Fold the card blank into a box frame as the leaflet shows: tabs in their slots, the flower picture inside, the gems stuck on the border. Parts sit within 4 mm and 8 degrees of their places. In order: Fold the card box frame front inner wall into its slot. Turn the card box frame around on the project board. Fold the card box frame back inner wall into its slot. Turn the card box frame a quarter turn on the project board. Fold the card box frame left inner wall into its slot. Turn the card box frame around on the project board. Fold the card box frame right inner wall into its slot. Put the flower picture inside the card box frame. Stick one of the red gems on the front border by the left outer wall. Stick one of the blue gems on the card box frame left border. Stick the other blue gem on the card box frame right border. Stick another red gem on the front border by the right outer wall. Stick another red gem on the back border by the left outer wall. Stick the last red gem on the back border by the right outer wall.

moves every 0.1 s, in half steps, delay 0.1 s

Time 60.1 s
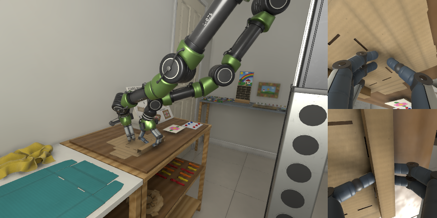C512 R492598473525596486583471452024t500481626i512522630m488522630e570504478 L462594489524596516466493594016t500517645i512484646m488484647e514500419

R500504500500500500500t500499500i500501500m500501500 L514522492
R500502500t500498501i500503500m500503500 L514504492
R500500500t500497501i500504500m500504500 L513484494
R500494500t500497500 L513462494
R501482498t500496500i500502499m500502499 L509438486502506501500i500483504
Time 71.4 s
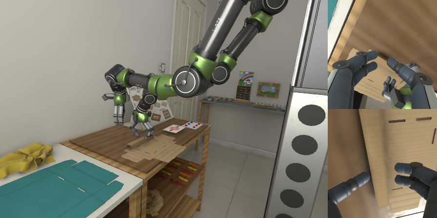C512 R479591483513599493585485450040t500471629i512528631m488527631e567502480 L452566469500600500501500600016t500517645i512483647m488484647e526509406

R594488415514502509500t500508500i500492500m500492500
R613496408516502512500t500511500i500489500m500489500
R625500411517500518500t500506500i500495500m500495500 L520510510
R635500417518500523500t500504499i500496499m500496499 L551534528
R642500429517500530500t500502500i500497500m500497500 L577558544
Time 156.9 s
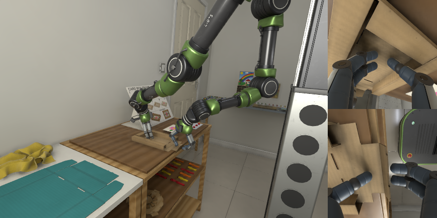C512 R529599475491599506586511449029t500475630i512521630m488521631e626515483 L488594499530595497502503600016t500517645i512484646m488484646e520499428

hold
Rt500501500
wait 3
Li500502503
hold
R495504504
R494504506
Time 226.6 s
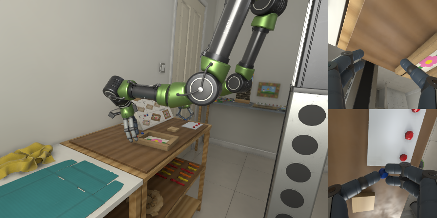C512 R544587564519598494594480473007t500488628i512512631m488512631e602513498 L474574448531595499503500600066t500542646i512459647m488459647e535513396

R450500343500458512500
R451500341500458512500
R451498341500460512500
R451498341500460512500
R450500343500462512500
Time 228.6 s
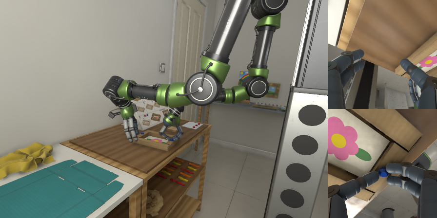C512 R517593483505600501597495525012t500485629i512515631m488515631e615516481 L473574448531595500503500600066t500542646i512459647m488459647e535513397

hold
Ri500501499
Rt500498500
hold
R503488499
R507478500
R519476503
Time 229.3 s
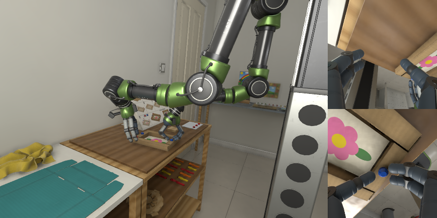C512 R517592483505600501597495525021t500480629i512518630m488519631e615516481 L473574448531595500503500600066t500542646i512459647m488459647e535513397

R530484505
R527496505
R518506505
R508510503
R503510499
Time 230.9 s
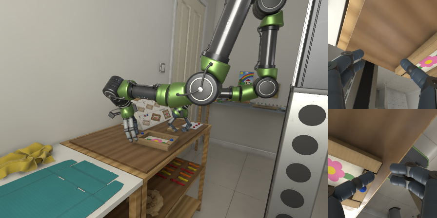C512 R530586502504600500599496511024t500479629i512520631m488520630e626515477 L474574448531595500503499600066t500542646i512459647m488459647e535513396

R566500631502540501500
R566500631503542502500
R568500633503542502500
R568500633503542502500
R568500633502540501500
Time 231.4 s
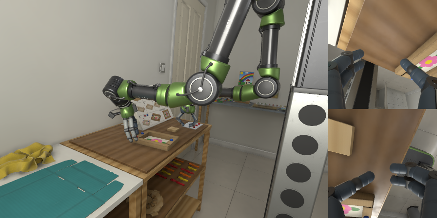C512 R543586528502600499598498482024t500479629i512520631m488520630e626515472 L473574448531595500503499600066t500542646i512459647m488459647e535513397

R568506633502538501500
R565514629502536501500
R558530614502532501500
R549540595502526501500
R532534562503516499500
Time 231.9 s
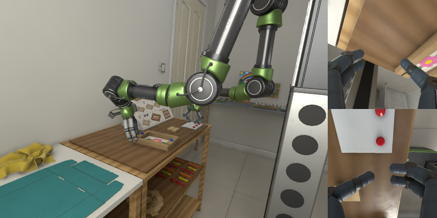C512 R556588555500600499590500457024t500479629i512520631m488520630e618515476 L473574448531595500503500600066t500542646i512459647m488459647e535513397

hold
R507506511503504499500
hold
hold
hold
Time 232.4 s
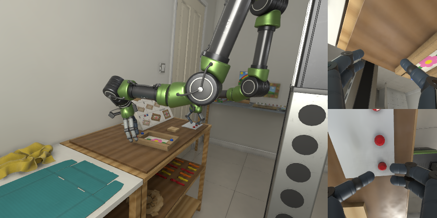C512 R560593563500600500587500450024t500479629i512520631m488520630e615516480 L474574448531595499503500600066t500542646i512459647m488459647e535513397

R497514501
R496528502
R496532502
R496526502
R487516509
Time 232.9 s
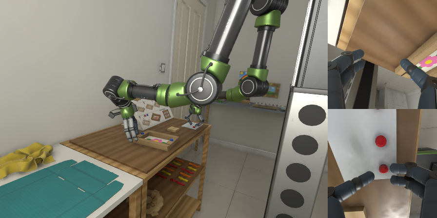C512 R559596563500600500587500450024t500479629i512520631m488520630e615516482 L474574448531595499503500600066t500542646i512459647m488459647e535513397

R474508515
R466502521
R460500522
R457498523
R460498522m500499500
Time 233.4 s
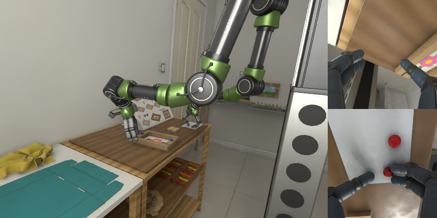C512 R554598566500600500586500450025t500479629i512521631m488521631e611515487 L474574448531595500503500600066t500542646i512459647m488459647e535513397

R460498522
R462498523498500499500
R468498517495500492500t500502499i500498499m500499499
R474500515491500485500t500503500i500497500m500497500
R482502510488500478500t500502500i500499500m500499500
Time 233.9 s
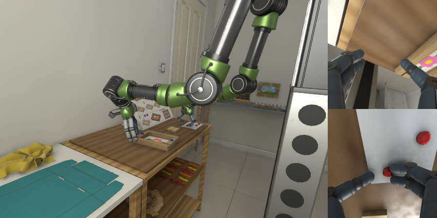C512 R546598571501600499586498450024t500479629i512520630m488520630e606514495 L474574448531595499503500600066t500542646i512459647m488459647e535513396

R483502508485500474500t500502501i500497501m500497501
R485502509485500474500t500501500i500499500m500499500
R486500508485500474500t500504498i500497499m500497499
R490500505490500482500t500501500i500499500m500499500
Rt500502499i500498499m500498499
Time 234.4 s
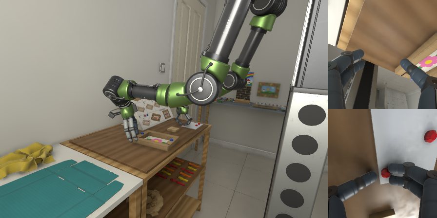C512 R543599573518598490585479451017t500483628i512517630m488517630e596510506 L473574448531595499503500600066t500542646i512459647m488459647e535513396

Rt500503499i500497499m500497499
Rt500502501i500496500m500496500
Rt500503502i500496501m500496501
Ri500496501m500496501
Rt500499501i500500501m500500501
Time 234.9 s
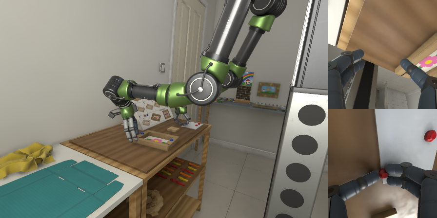C512 R542599573522597487584474452010t500486628i512513630m488513630e594509508 L474574448531595499503500600066t500542646i512459647m488459647e535513396

Rt500501499i500499499m500499499
Rt500503498i500497498m500497498
Rt500504497i500496497m500496497
R503496499
R501490498t500505498i500495498
R501480498m500496498
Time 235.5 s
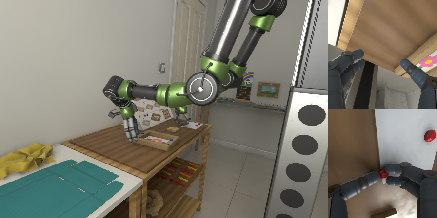C512 R542599573522597487584474452008t500488628i512513630m488512630e594509508 L474574448531595499503500600066t500542646i512459647m488459647e535513396

R501470498t500503499
R501460498i500495497m500495498
R501456498
R501466498
hold
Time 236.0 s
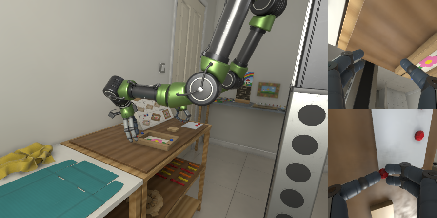C512 R542593573522597488584475452007t500489627i512513631m488512631e595510506 L474574448531595499503500600066t500542646i512459647m488459647e535513396

hold
hold
hold
R493486467499490502500
R482476432500480504500
R471476392498468506500
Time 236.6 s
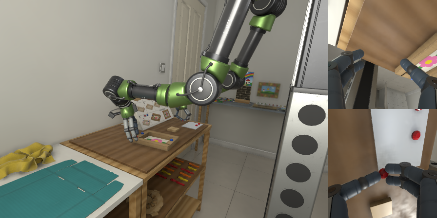C512 R542591572522597488584475453007t500489627i512513631m488512631e596510505 L473574448531595499503500600066t500542646i512459647m488459647e535513396

R464482369500462507500t500502500m500495496
R460490354499456509500
R457494350500452512500
R457498350500448512500
R460498350500446512500
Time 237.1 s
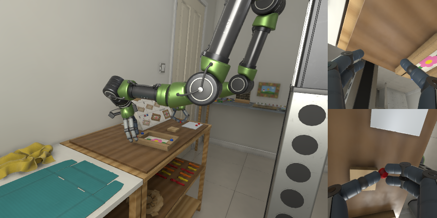C512 R534588547520598494595479477007t500488628i512513631m488512631e604514491 L474574448531595499503500600066t500542646i512459647m488459647e535513396

R460498350497444512500
R460498350497444512500
R458500348497446512500
R458500348497448512500i500494496
R457500350498450511500
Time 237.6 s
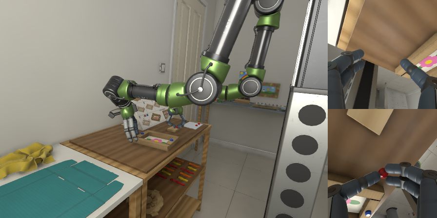C512 R525587517513599500598487515007t500488628i512513631m488512631e612516482 L474574448531595499503500600066t500542646i512459647m488459647e535513397

R457500350498454511500
R457500350499460509500
R459500351499466509500
R461500359498478506500
R464504373
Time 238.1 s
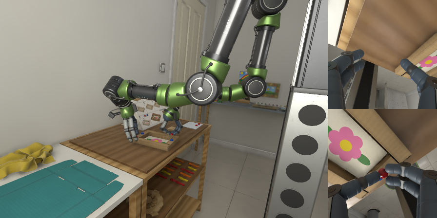C512 R516588486506600503589493545007t500488628i512513631m488512631e613516481 L473574448531595499503500600066t500542646i512459647m488459647e535513397

R473518405
R482532439
R491530469
R499522487t500501500i500496497m500497498
Ri500498499m500499499
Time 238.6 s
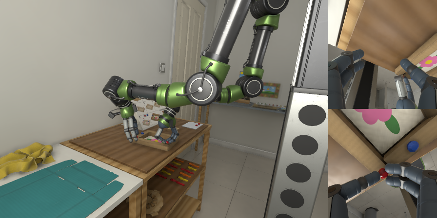C512 R511592468505600503587494550007t500488628i512513631m488512631e607515480 L473574448531595500503500600066t500542646i512459647m488459647e535513397

Rt500499500i500501500m500501500
Rt500498500i500502500m500502500
R502500501t500497500i500504500m500504500
Rt500496500i500505500m500505500
Rt500495500
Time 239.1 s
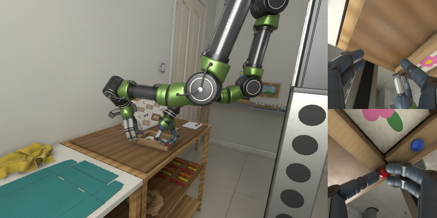C512 R510593467505600503587495550011t500486629i512514631m488514631e607515480 L473574448531595500503500600066t500542646i512459647m488459647e535513397

hold
Rt500497501
hold
R503496499
R503488499
R506478502
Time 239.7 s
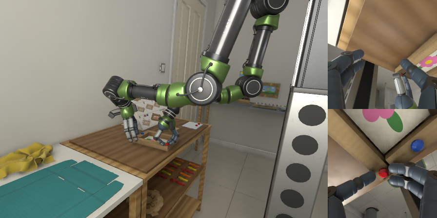C512 R510593467505600503587495550021t500481630i512518631m488518631e607515480 L473574448531595500503500600066t500542646i512459647m488459647e535513397

R516478508
R526484514
R525496513
R516506508
R508510503
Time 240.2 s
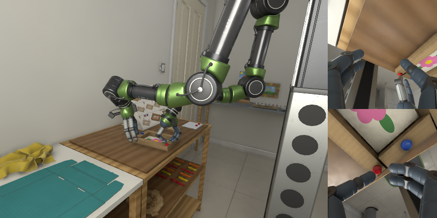C512 R513590469505600503587495550021t500481630i512518631m488518631e611515481 L473574448531595500503499600066t500542646i512459647m488459647e535513397

R504510500
hold
hold
R504494500
R506484506t500497501i500501500m500502500
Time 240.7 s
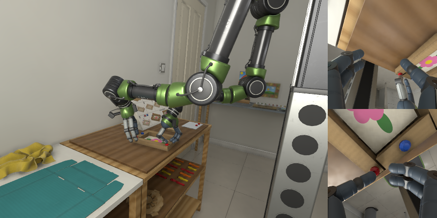C512 R514591469504600503587495550020t500481629i512518631m488518631e611515481 L473574448531595500503499600066t500542646i512459647m488459647e535513397

R516472527500506500500
R528468553500512500500i500501499
R545474583499520502500
R554486605501524503500
R561494617502530501500t500501500
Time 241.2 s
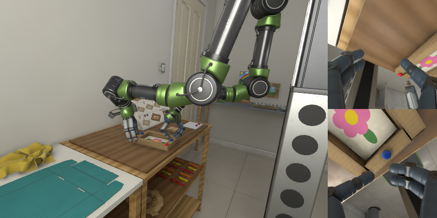C512 R519586479504600502590495543024t500478630i512519630m488520631e616516481 L473574448531595500503499600066t500542646i512459647m488459647e535513397

R564498620502532501500
R564498623502534501500
R564500623502536501500
R564500623502538501500
R564500623502540501500
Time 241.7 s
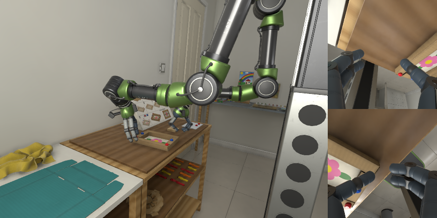C512 R531586504503600501598497521023t500479630i512519630m488520631e626515477 L473574448531595500503499600066t500542646i512459647m488459647e535513397

R564500623502540501500
R564500623502542501500
R563498625502542501500
R565498626502542501500
R565498626503540502500
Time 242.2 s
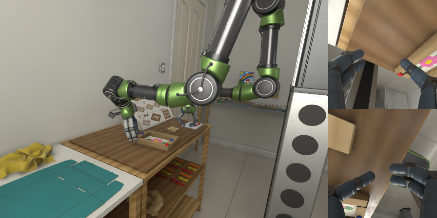C512 R544586529502600499600498492023t500479630i512520630m488520631e625515473 L473574448531595500503500600066t500542646i512459647m488459647e535513397

R565500626503538502500
R564500623502538501500
R563502625502536501500
R564508623502534501500
R562518619502530501500
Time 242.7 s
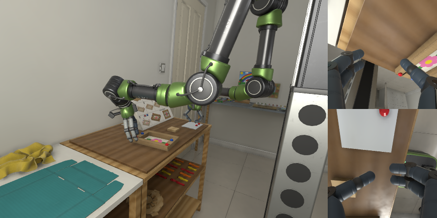C512 R557586554500600499594500466023t500479630i512519630m488520631e619515475 L473574448531595500503500600066t500542646i512459647m488459647e535513397

R554530605503526499500
R544538587501522498500
R530530554501516498500
R516516527
hold
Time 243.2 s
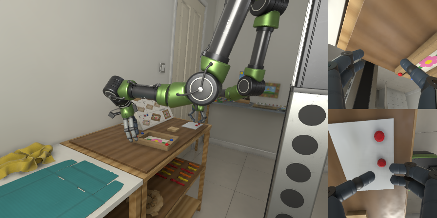C512 R566592573500600499587500451023t500479630i512519630m488520631e613515486 L474574448531595499503500600066t500542646i512459647m488459647e535513397

hold
hold
R499514502
R498528503
R498532503
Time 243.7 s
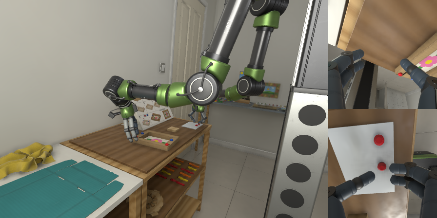C512 R566594574500600500587500450023t500479630i512519630m488520631e613515487 L474574448531595500503500600066t500542646i512459647m488459647e535513396

R496526502
R486516508
R474506515
R465502518
R460498522
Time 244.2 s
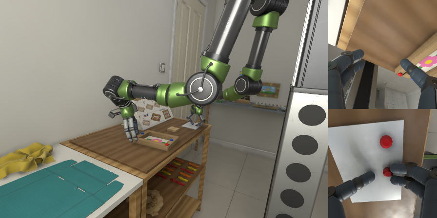C512 R564598575501600500587499450025t500479630i512522631m488521631e611515491 L474574448531595499503500600066t500542646i512459647m488459647e535513397

R457500523i500499500
R459498524
R459498524
R460498522500500500500t500501500
R468500517495500492500t500503499i500498500m500498499
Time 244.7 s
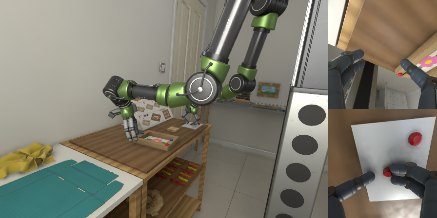C512 R555599580501600500587499450024t500479630i512520631m488520631e607514498 L473574448531595499503500600066t500542646i512459647m488459647e535513397

R475500513491500485500t500502500i500497500m500497500
R479500511488500478500t500502499i500499499m500498499
R483502508485500474500t500503499i500497499m500497499
R485502509485500474500t500505497i500496498m500496498
R486500508485500474500t500505498
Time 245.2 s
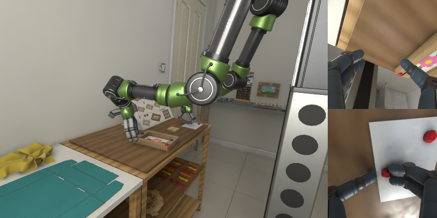C512 R550599583513599493586485451017t500483628i512517630m488518630e600510508 L474574448531595499503500600066t500542646i512459647m488459647e535513396

R490498505t500499501i500501501m500500501
Ri500501502m500500502
hold
Rt500502502i500497501m500497501
Rt500503501i500495500m500495500
